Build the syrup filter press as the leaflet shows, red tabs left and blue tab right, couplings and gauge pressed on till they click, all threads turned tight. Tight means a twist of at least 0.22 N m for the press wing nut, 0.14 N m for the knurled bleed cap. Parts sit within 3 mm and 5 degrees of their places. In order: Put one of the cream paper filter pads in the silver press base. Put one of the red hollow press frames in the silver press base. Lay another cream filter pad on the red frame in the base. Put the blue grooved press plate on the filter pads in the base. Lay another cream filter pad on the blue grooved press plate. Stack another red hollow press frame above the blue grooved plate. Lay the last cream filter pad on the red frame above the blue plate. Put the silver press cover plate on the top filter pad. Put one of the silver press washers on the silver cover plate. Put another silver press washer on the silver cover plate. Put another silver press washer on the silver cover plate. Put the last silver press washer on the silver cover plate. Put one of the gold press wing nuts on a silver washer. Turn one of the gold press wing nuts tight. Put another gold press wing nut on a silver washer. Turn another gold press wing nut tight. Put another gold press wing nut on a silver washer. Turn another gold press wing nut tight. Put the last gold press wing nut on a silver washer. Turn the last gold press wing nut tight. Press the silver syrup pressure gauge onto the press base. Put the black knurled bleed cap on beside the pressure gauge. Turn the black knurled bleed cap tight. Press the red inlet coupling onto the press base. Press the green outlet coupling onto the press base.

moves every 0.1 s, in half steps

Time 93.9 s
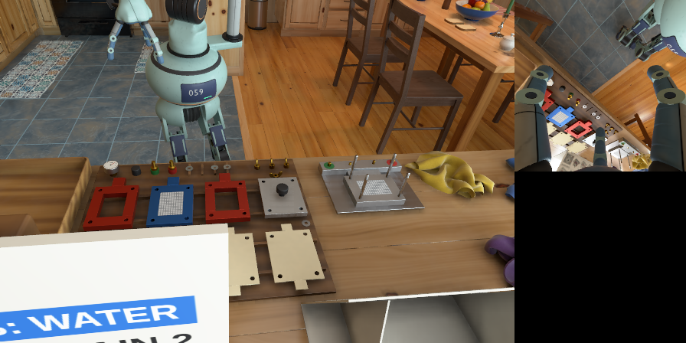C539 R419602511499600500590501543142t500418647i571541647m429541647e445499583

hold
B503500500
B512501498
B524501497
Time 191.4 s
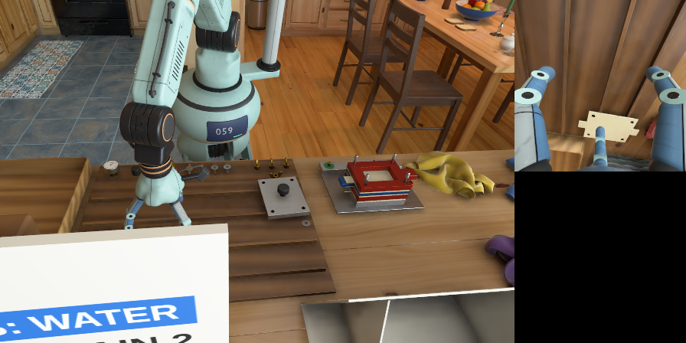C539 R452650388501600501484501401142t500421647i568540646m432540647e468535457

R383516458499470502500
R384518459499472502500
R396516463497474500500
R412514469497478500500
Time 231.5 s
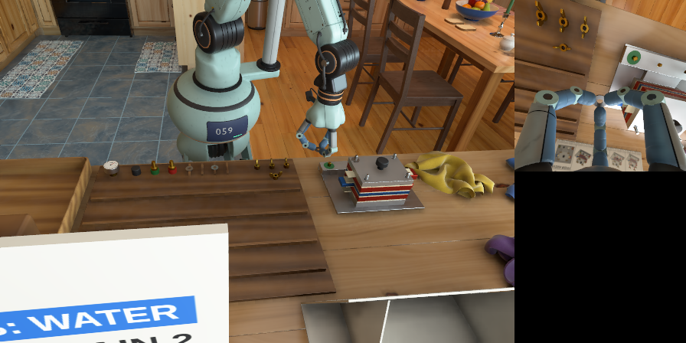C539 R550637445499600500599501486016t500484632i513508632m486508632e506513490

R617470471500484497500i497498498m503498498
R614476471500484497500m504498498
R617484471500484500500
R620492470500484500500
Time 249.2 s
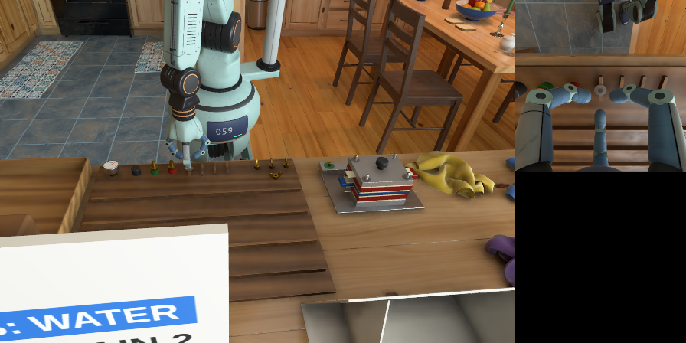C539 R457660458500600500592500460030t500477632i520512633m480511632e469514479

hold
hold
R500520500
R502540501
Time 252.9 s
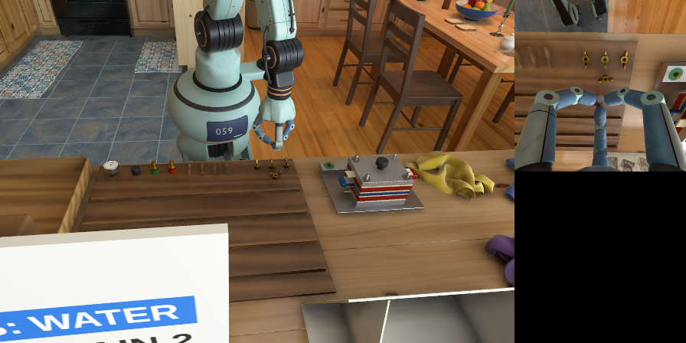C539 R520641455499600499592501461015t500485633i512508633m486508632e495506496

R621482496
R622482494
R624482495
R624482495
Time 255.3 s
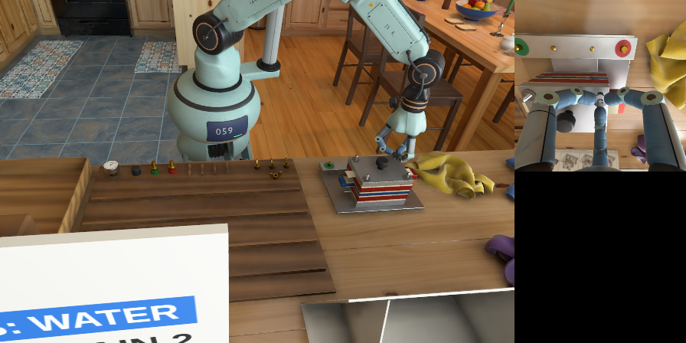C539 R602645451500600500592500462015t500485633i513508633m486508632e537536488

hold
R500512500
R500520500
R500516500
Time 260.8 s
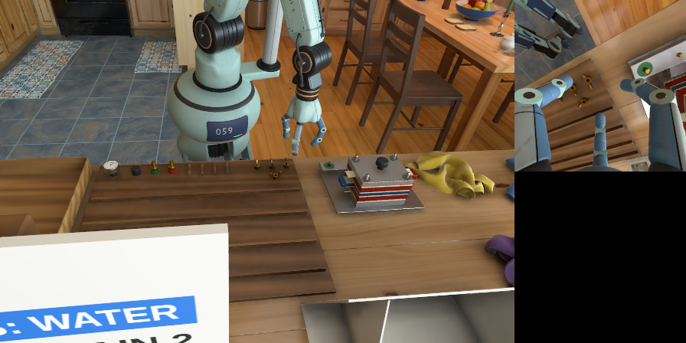C539 R535648465500600500563500422072t500448647i535520647m465520647e504509495

R456554510499508502500t500509500i489494500m511494500
R470546508500506500500t500512500i489494500m511494500
R483536503500504500500t500512500i494497500m509495500
R492520501t500512500i495497500m505497500
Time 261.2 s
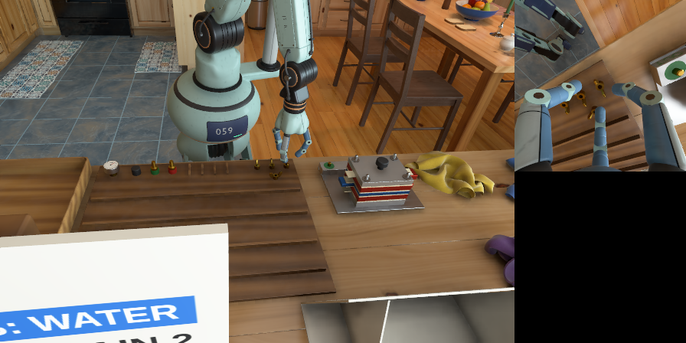C539 R530658467500600501560501420046t500462647i524514647m477513647e507514489

Rt500513500i497498500m503498500
Rt500507500i498499500
Rt500509497i487493495m512493495
Rt500504500i499500500m501500500
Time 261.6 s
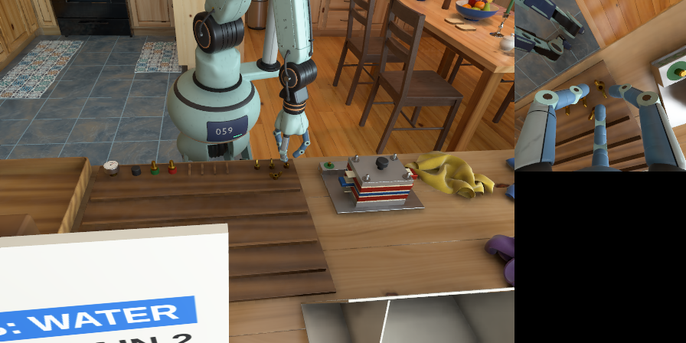C539 R530658467500600500560500420027t500474646i517510645m483509645e507514489

Rt500510497i489494495m510494495
Rt500501501i505503502m495503502
Rt500499501m495503502
hold
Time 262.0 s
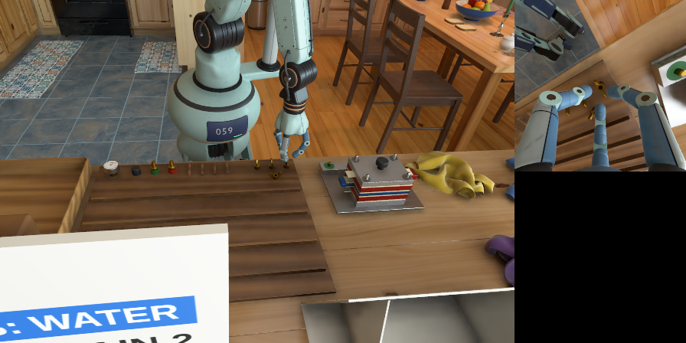C539 R530657467500600500560500420029t500476646i519511646m481511646e507514489

hold
hold
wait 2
R500520500500498500500
R501540498500496500500
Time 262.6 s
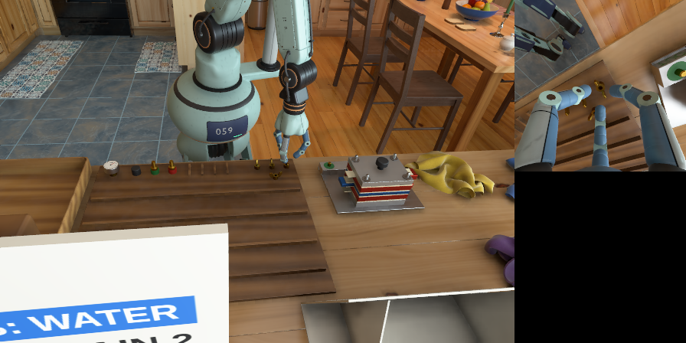C539 R530659467500600500560500420032t500476647i521512647m479512647e508515488

R501544498
R498532499
R497518500
hold
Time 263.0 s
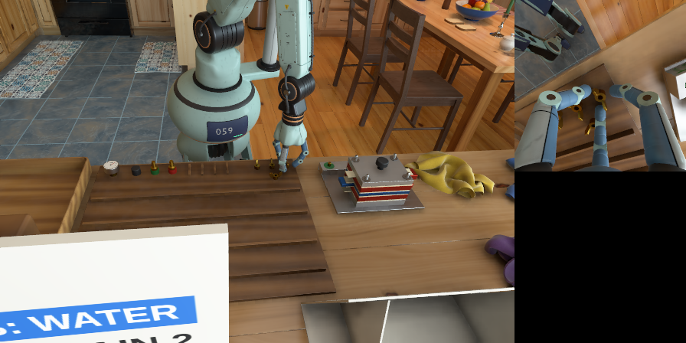C539 R530666466500600500561500421032t500476647i521512647m479512647e512520483

hold
Rt500505500i496497500m504497500
hold
Rt500505500i496497500m505497500
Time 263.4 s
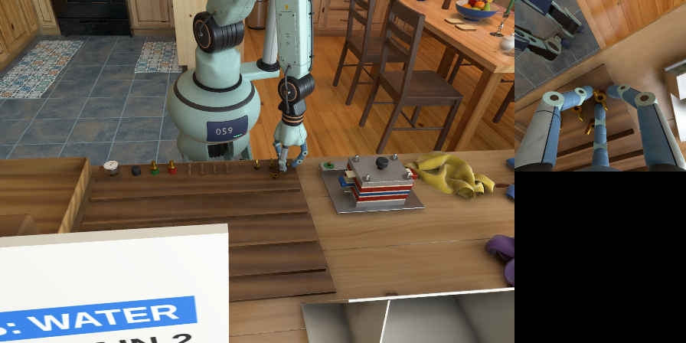C539 R529666466500600500561500421025t500480647i518510647m482510647e512520483

Rt500505500i495497500m505497500
Rt500505500m505498500
Rt500505500i495498500m505497500
Rt500505500i495497500m505497500
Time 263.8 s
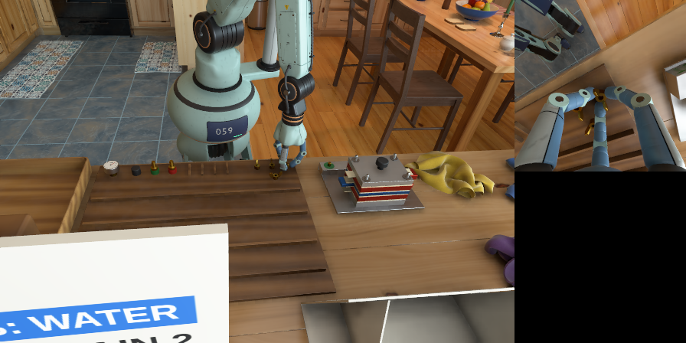C539 R529666466500600500561500421015t500485647i514508647m487507647e512520483

Rt500500499i499500500m505497500
Rt500499499i500500499m506497499
Rt500504498i495497497m505498497
Rt500509497i490494495m508496495
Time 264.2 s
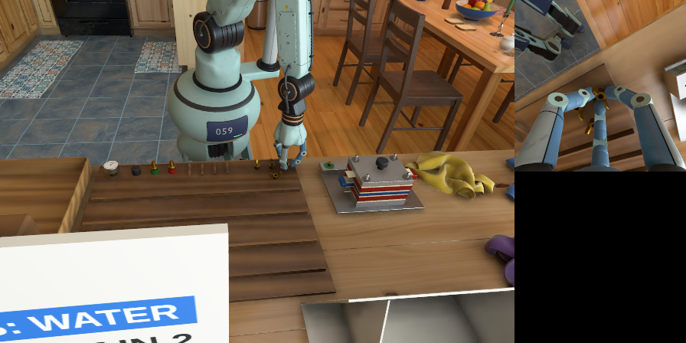C539 R529666466500600500561500421013t500485647i514508647m489506647e512520483

R502502501t500511496i487493494m509495494
R502498501t500508497i490494495m507496496
R500482500m507495496
R501462498i490493495
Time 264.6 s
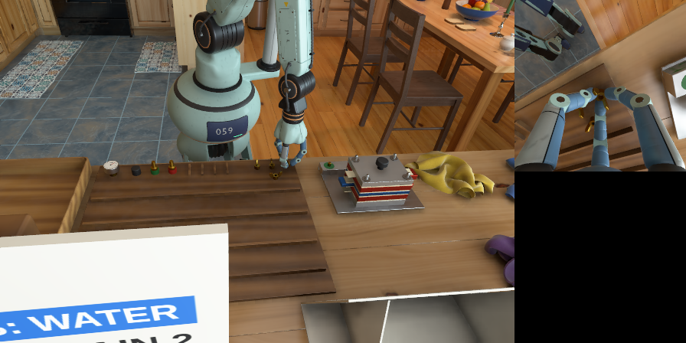C539 R530664466500600500561500421012t500486647i513509647m490506646e511519484

R517442493500510500500t500508497
R535430486500522500500i490492495m508495496
R560428474500536500500t500509496
R580432467500548500500t500510495i489491494m510494495
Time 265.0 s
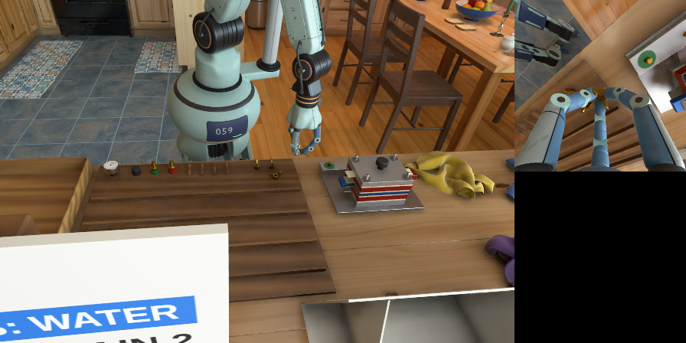C539 R539649462500600500543500410012t500486647i513508647m490506647e506512492

R588434462500554500500t500511495i488491493m510494494
R588438462500556500500
R590446464500556500500
R593454463501558498500
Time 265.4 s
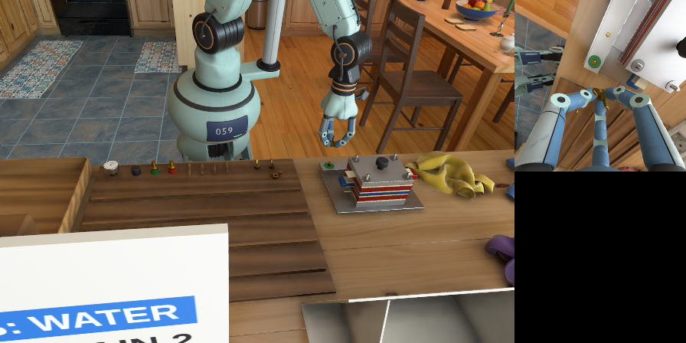C539 R559636454500600500502500400011t500486647i513508647m490506646e510512494

R583470466501552498500
R567486472500542500500
R550502479500530500500
R532514486498520499500
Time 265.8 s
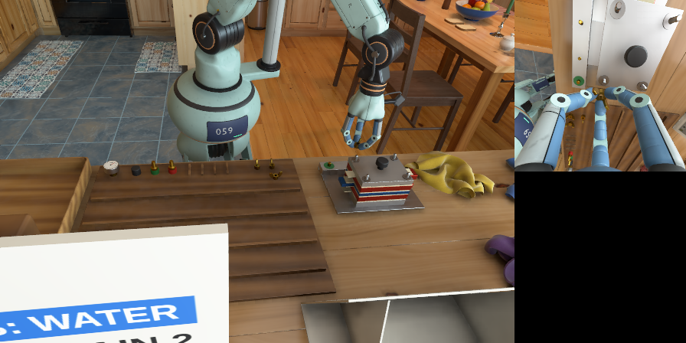C539 R572634449499600500473500404011t500486647i513508647m490506646e517518491

R515524493498510499500
R504528498
R500520500
hold
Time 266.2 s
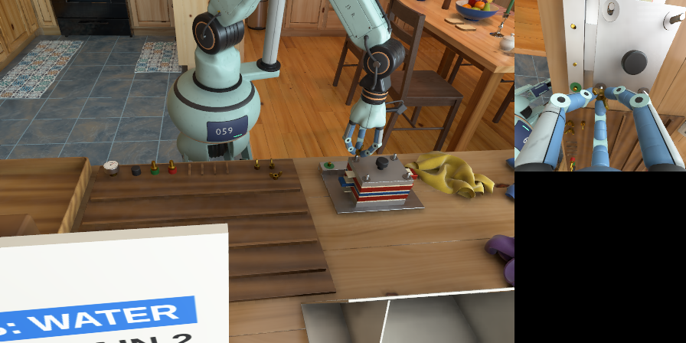C539 R574638448500600500471500404011t500486647i513508647m490506646e520521489

R500500500t500511494m508494495
hold
R500502500
R497506500
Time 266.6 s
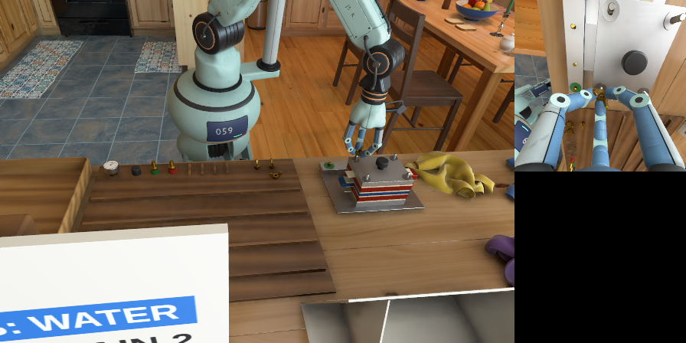C539 R574639448500600500471500404011t500487646i513508647m490506647e520521489

R497510500
R497510500
R498510499
R500506500
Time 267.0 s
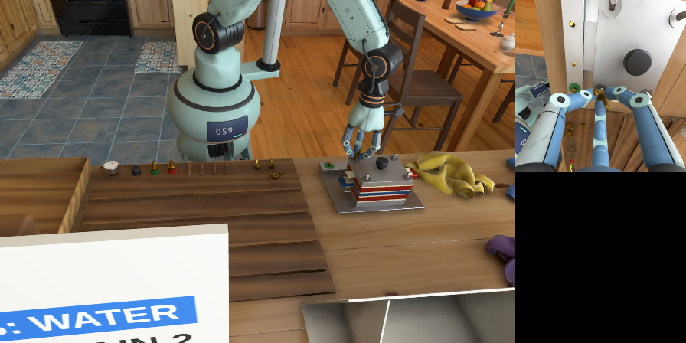C539 R573641448500600500471500404011t500487646i513508647m490506647e521521488

hold
hold
R500506500
R500512500500508500500
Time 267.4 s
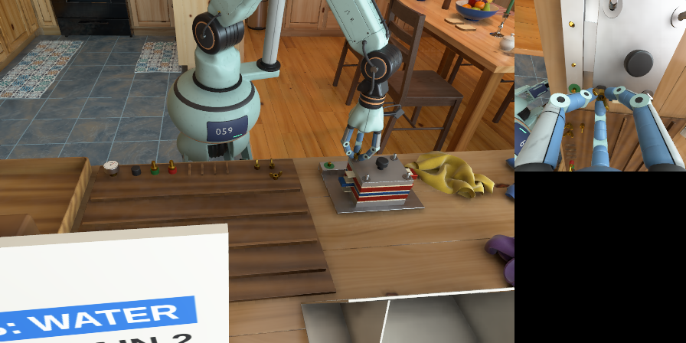C539 R573642448500600500470500405011t500487646i513508647m490506647e521522488

R500510500500540500500
R502502501500574500500
R502502501500590500500
R502502501500594500500
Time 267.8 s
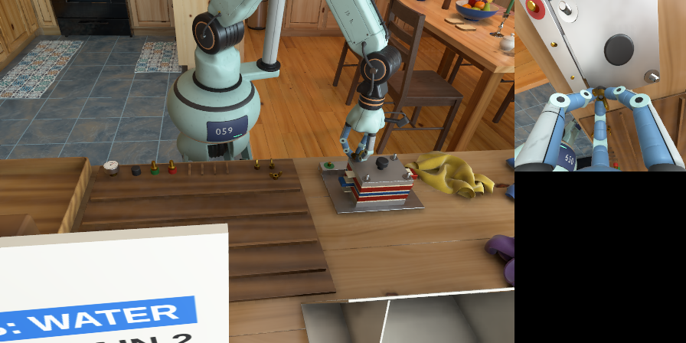C539 R573642448500600500426500433011t500487646i513508647m490506647e521522488

R502502501500594500500
R503502500500588500500
R501502498500554500500
R500502500500518500500
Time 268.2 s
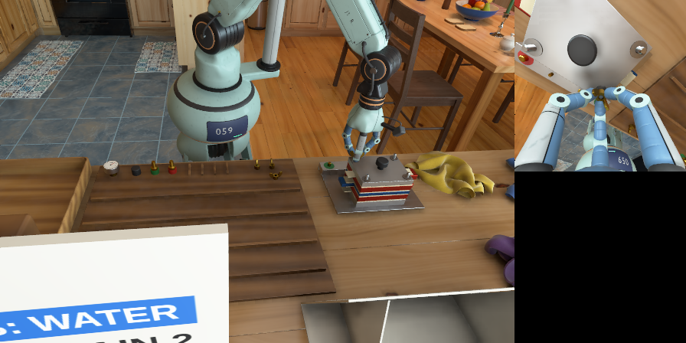C539 R574642449500600500403500477011t500487646i513508647m490506647e521522488

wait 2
Rt500508496i491492495m506496497
Rt500503499i497497499m502499499
Rt500499500i501501500m499501500
Rt500497500i503502500m497501500
Rt500495500i504502500m496502500
R501502498t500484500i513507499m485508500
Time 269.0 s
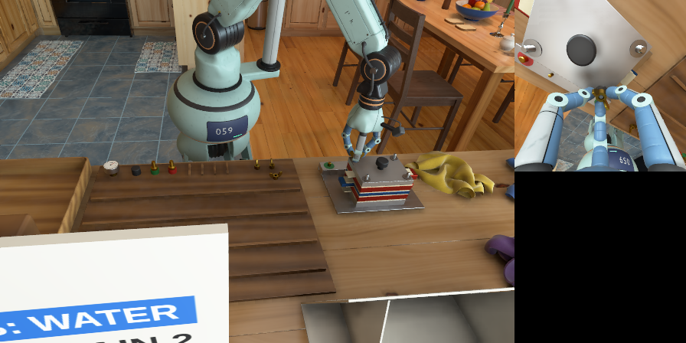C539 R573643449500600500403500478017t500483647i516510647m487507647e521522488

Rt500483499i510505499m487507500
Rt500490500m491505500
Rt500499500i502501500
Rm499501500
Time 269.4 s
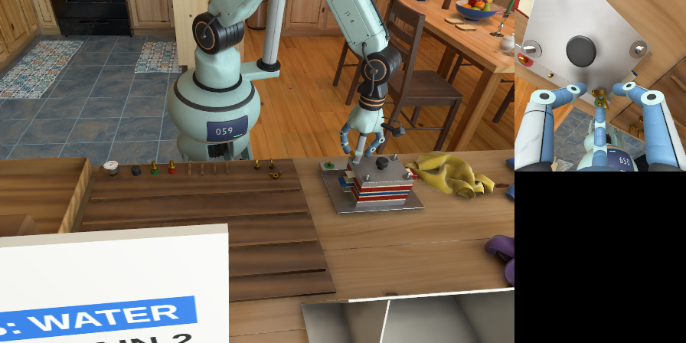C539 R574643448500600500403500478043t500469646i525515646m475514647e521522488

hold
R494496501
R488490503
R480492503
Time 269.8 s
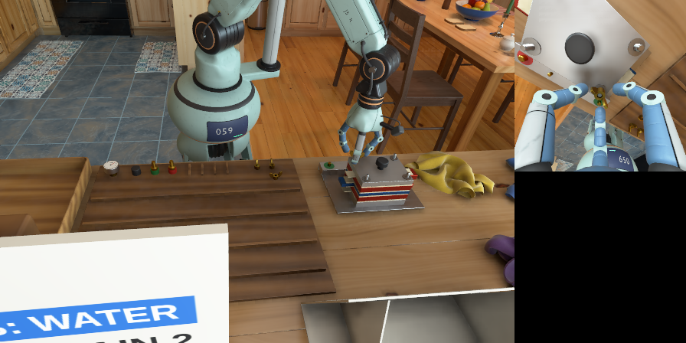C539 R572642449500600500403500478042t500471646i525515647m475514647e520521488

R480498500
R491500489
R503500475
R499502470
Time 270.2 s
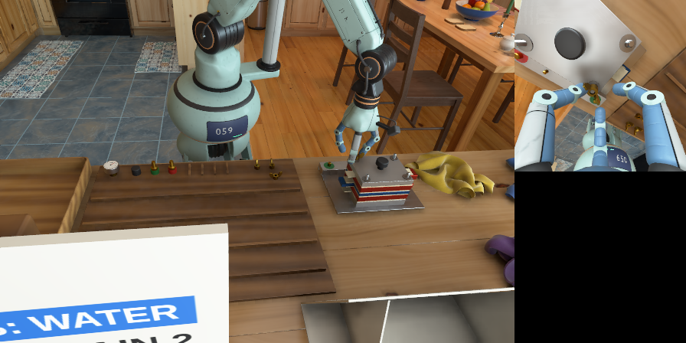C539 R570641447500600500403500477043t500471647i525515647m475514647e519521487

R489502470
R475500480
R468500489t500503500
R468500507t500504499
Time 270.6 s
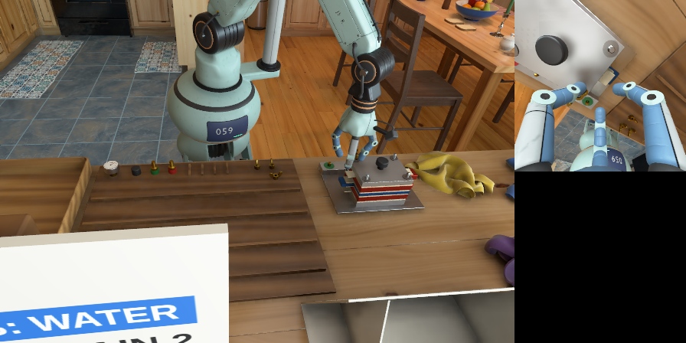C539 R566641442500600500403500477045t500467648i525515647m475514647e517521486

R472500519t500506499
R482502532
R497502542t500505499
R514500532t500502499
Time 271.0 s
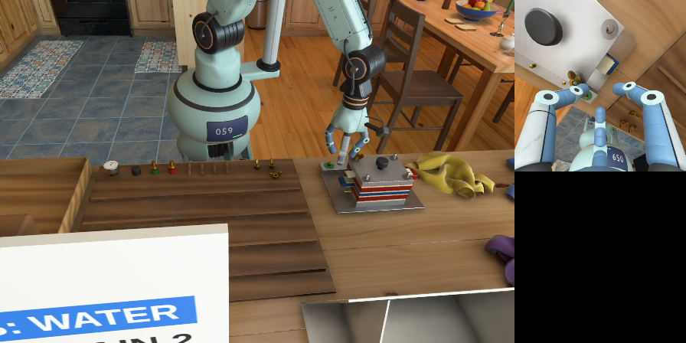C539 R563641447501600499402501478041t500474646i525515647m475514647e515518488

R524502522
R531502508t500496501
R532502496t500494502
R526502481t500492502
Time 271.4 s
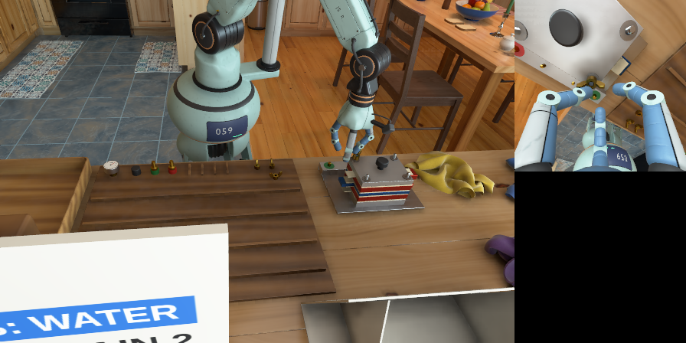C539 R568641450500600500403500478037t500479644i525515647m475514647e518520489

R518502468500500500500t500490503
R503504465t500491503
R491504469t500493502
R478502479
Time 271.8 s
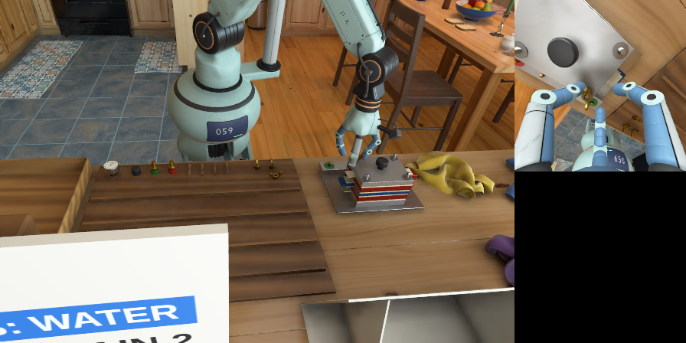C539 R569642444500600500403500477046t500466648i525515647m475514647e519522486

R468500489t500501500
R468500507t500504499
R473502520t500506499
R482502532t500508498
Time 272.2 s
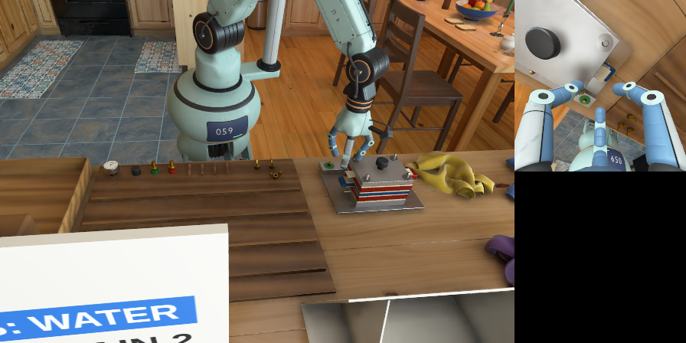C539 R564641443501600499402501479047t500464648i525515647m475514647e516520486

R493502544t500508498
R509502549t500505499
R525500530
R531502508t500498501
